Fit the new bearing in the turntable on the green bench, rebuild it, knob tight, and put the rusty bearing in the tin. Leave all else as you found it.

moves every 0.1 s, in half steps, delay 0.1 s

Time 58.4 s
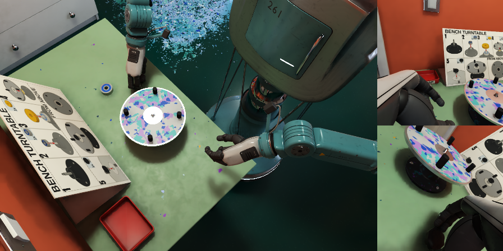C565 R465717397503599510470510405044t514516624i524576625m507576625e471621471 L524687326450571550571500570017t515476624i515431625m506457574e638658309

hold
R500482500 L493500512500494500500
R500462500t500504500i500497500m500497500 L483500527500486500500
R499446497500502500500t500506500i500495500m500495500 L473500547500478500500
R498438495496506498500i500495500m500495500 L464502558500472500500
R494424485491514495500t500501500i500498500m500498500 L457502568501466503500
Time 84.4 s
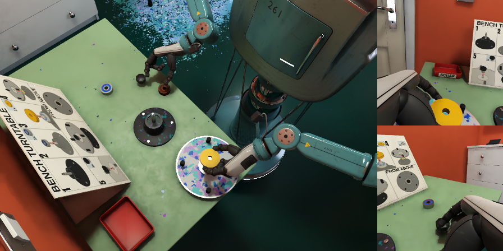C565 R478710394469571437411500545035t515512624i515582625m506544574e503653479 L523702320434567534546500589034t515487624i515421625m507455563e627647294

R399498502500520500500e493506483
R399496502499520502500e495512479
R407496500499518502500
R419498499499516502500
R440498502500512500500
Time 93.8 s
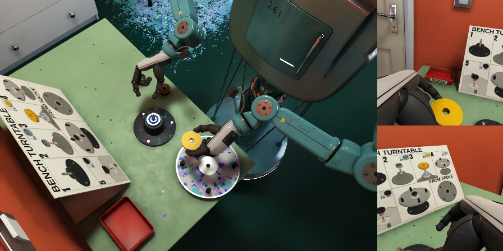C565 R473696372490571430401500514021t515522624i515571625m506544574e494651473 L508694332430567523531500595034t516487624i515421625m507455563e608656303

R447474573500490500500e466400563 L417486569500476500500e397522594
R453478566501490498500 L419494570500476500500e401510603
R463482552501492498500t500504499i500495499 L427500563500478500500e409492592
R473488538500494500500t501510498i501488497m500500497 L441504550500482500500e421480571
R484494521t500500501i499500500m500499500 L462510532500488500500e449482548
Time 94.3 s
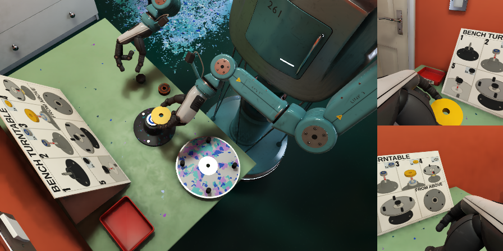C565 R460689390497571429400500505017t515524624i516569625m506544574e485626488 L486691349427567507510499600034t516487624i515421625m507455563e581660328

R493496508t500505500i500497500m500500499 L483520516500494500500e479494527
Rt499496501i499507502m500500502 L495520504
L500512500
hold
hold
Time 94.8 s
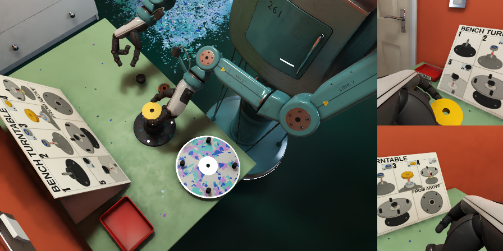C565 R458688393497571429400500504015t515526624i515568625m507544574e485622490 L481694354426567503504500600034t516487624i515421625m507455563e574658335

Lt500480497i502518498
L500504500
L502510501
L502516501
L502518501
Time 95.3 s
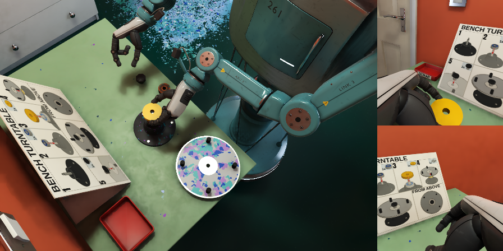C565 R458688392497571429400500504017t515525624i515569626m507544574e485622490 L481696354426567503504500600034t515487624i515421626m507455563e575658335

L500520500
L500520500
L500520500
L500522500
L500522500
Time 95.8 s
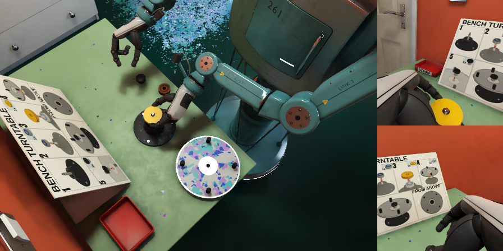C565 R458688392497571429400500504017t515525624i515569626m507544574e485622490 L481701354426567503504500600034t515487624i515421626m507455563e575659337

L500520500
L500518500
L500516500
L500512500
L500506500
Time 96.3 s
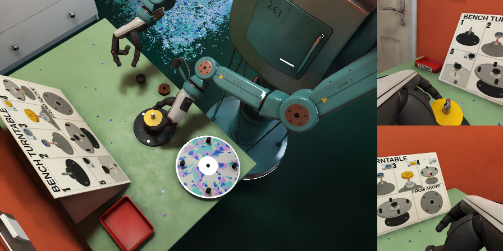C565 R458688392497571429400500504017t515525624i515569626m507544574e485622490 L481706354426567503504500600034t515487624i515421626m507455563e576659339

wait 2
Lt500490499i500510499
Lt499500500i500501500
Lt500501500i500499500
Lt500501500i500499500
Lt500502500i500498500
Lt500502500i500498500
Lt500508500i500492500m500501504
Lt500506500m500502507
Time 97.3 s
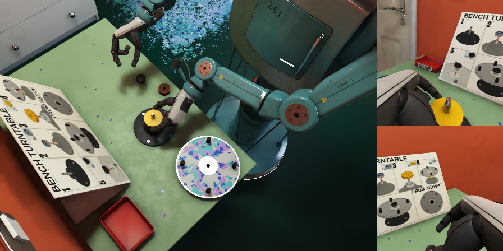C565 R458688392497571429400500504017t515525624i515569626m507544574e485622490 L481707354426567503504500600040t515491624i516417626m507455563e576660339

Lm500502508
Lm500500506
Lm500500504
hold
L500498500
Lm500500501
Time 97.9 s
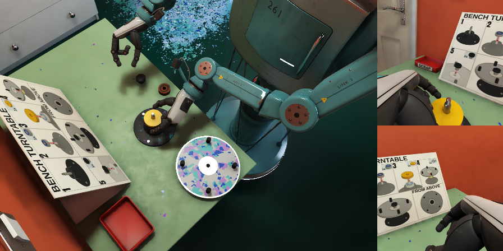C565 R458688392497571429400500504017t515525624i515569626m507544574e485622490 L481707354426567503504500600048t515496624i515411626m507457573e576659339

L507492499
L517478498e509500480
R507500492 L529466497t500495500i500504500e515502467
R517500477 L538462493500502500500t500489500i500510500
R528500456500498500500 L553472481500504500500t500488500i500511500
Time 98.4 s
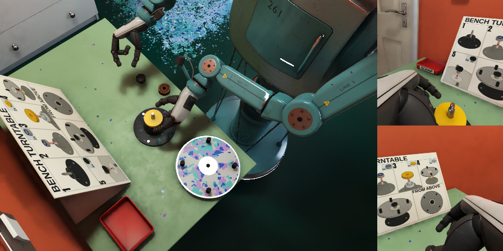C565 R458688392497571429400500504017t515525624i515569626m507544574e485623489 L484702353426567503504500600046t515495624i516411626m507457574e578660335

R540500438 L572488464498508499500t500489500i500510500
R553500424502498501500 L586504451498512499500t500491500i500511500e578504419
R559500416502496501500 L591510445500514500500t500491500i500506500e585496414
R559500412503496499500 L593510441501512498500t500498500i500505500e592488418
R559500412503496499500 L595512442499512497500t500497500e595480426
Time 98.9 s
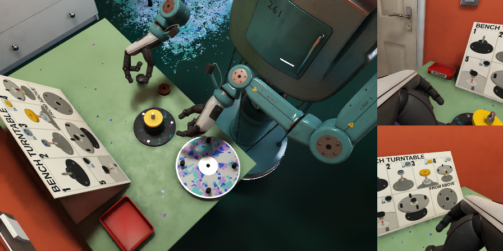C565 R470688375499571430400500502017t515525624i515569626m507544574e488641479 L504699344427568509512500599022t515479625i516428626m507457574e595661317

R559498412 L592512443498514499500i500505499e596470431
R561500412500496500500 L592512443500514500500t500492498i500510498m500500498e598462437
R561502412500496500500e527552408 L594510444501512498500t500498500i500502500m499500500e599452442
R559506412500496500500e530544407 L595510442501512498500i500497500e597444450
R557520415e535538410 L589510446500512500500m500500501e593440459
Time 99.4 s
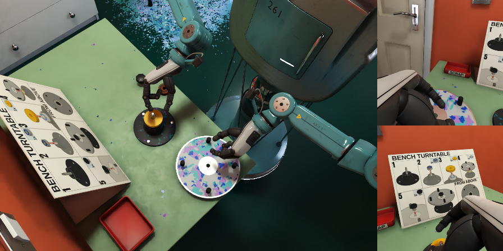C565 R486689352501572431400500498017t515525624i515569626m507544574e494659457 L529702329429569517523500597012t515473624i516436625m506457573e621653299

R553538422502498501500 L582510449500512500500t500501500e582442470
R546550432502496501500 L567508461501510498500
R540558442 L547506471501506498500
R530552457 L527504483500504500500
R521538470
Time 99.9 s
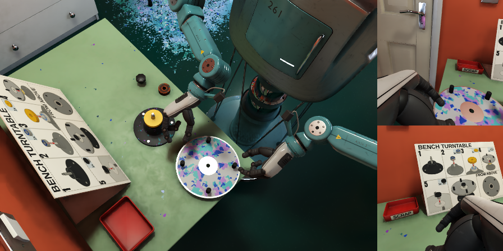C565 R499699332503573432400500496017t515525624i515569626m507544574e505667437 L549704318432569524532500595016t515475624i516431625m506457574e640639292

R511520483
R506508494501498498500
R500502500
R497500501500500500500
hold
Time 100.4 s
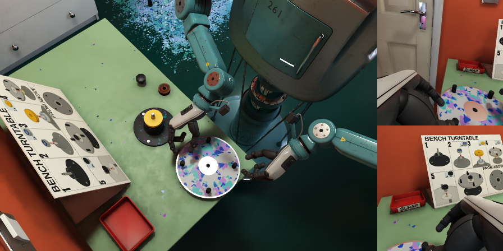C565 R502704328504573432400500495017t515525624i515569626m507544574e508668433 L550705317432569524533500594016t515475624i516431625m506457574e642638292

hold
R499516493 L492516502
R500532484e505500482 L484532505
R500540479e508500477 L480540507
R501540478t500502500i500497500e511500476 L480538507t500497500i500501500e486534522
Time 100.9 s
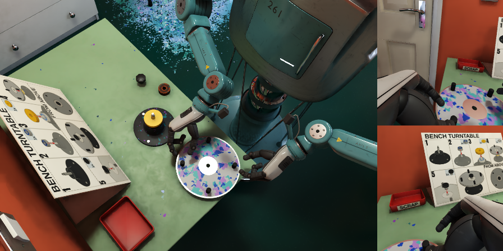C565 R502708326503573432400500495017t515525624i515569626m507544574e509668431 L548708317432569524533500594016t515475624i516431625m506457574e640641293

R502534480t500505500i500494500 L482532508t500495500i500503500e491532525
R501524485i500494500 L485524508498500499500t500495500e492526519
R500514491t500504500 L489514503t500496500i500503500
Ri500496499 Li500503500
Rt501508498i502491497m500500498
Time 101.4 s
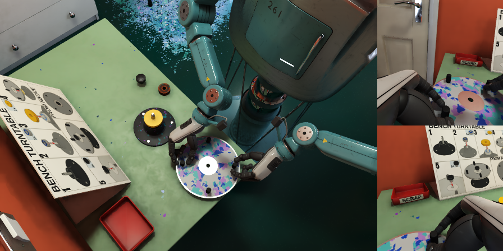C565 R502715322503573432400500495009t515529624i515563626m507544574e511668426 L544715319432569524533500594010t515470624i516434625m506457574e637648297

Rt500503500i500497500m499500500 Li499500500
Rt500502501i500502501 Lt500493498i500506499m500500499
Rt500501500i500499500m500500501 Lt500496500i500503500m500500501
Rt501508497i501492497m500500498 Lt500499501i500503501m500500501
Rt501514494i502485494m500500497 Lt500504501i500502501
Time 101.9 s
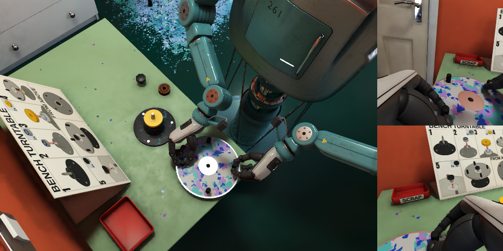C565 R502715322503573432400500495004t515533624i516560625m506544574e511668426 L544715319432570524533500594003t515466624i516439625m506457574e637648297

Rt501514495m500500497 Lt500503500i500504500
Rt501515495i502486495m500500497 Li501506500
Rm500500497 Lt500493498i501506498m500500499
Rm500500497 Lt501485496i502512495m500500497
Rt502515495m500500497 Lt502480494i503516493
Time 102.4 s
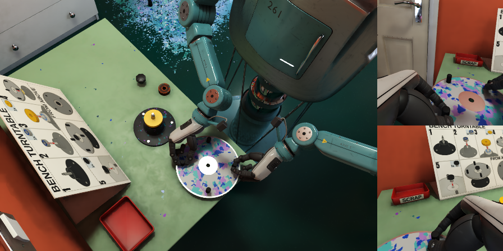C565 R502715322503573432400500495001t515535623i516558624m506544569e511668426 L544715319432570524533500594003t515467624i516442625m506457574e637648297

Lm500500497
Rm500500497 Li503517493m500500497
Lm500500497
Rm500500497 Lm500500497
hold
R500496500 L500496500m500500497
R500484500m500501499 L500482500
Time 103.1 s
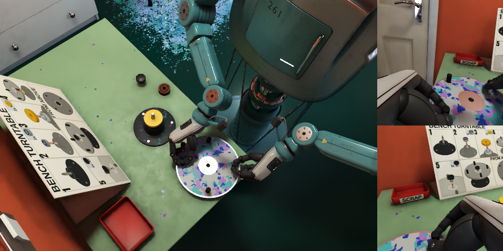C565 R502715322503573432400500495001t515535623i516558624m506544564e511668426 L544715319432570524533500594001t515465624i517442625m507457568e637648297

R500468500 L500466500m500500497
R496456503 L498456504
R489448508 L491450509
R476442519e469490520 L478442520m500499498
R463436530e459486530 L464436528
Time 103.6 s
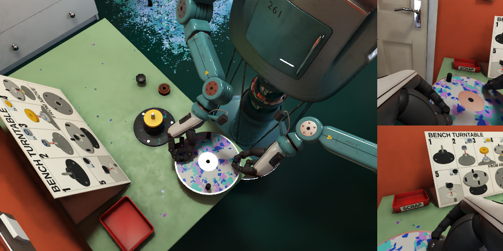C565 R501706323503573432400500495002t515535623i516558624m506545563e509668427 L542706320432570523533500594001t515465624i517442625m507456564e638645296

R454430534e456482535 L456432535
R452430538e455480537 L452432538
R446438541e453478541 L448436542
R440448547e454474548 L441448550e424526514
R428464557e453468561 L429464559e409534526
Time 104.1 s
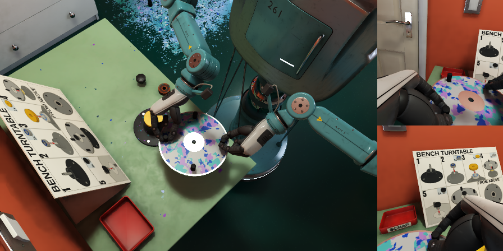C565 R488689333503573432400500495002t515535623i516558624m506545563e498663437 L530689330432570524533500594001t515465624i517442625m507455563e627648295

R417480564e454462573 L420480564e400538542
R415492570e458458577 L416490568e401536553
R415494570e464452576 L415494568e405528558
R422498565e470454568 L423498563e415518556
R435500553e478460554 L435500553t504483494i502516494e431512552
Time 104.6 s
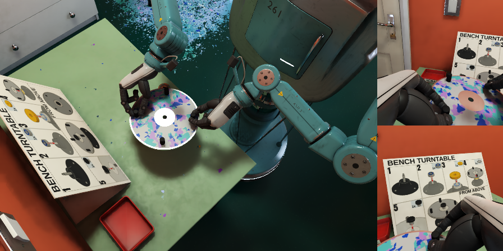C565 R467685350503573432400500495002t515535623i516558624m506545563e486653455 L508685347432570524533500594001t515465624i517442625m507455563e602657307

R460510533 L460510533e461508534
R483518516 L484518512e489504517
R498514504 L499514502e500502504
R500504500
hold
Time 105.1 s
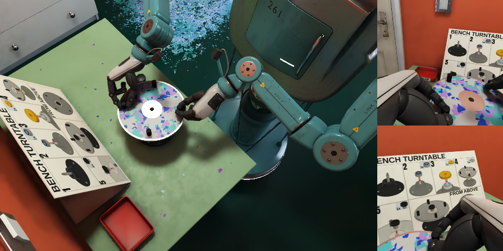C565 R459688356503573432400500495002t515535623i516558625m506545563e484648463 L501688353432570523533500594001t516465624i517442625m507455563e592659314

hold
R500504500 L501506498
R500512500 L501514498
R500518500 L502518501
R502518501 L502520501
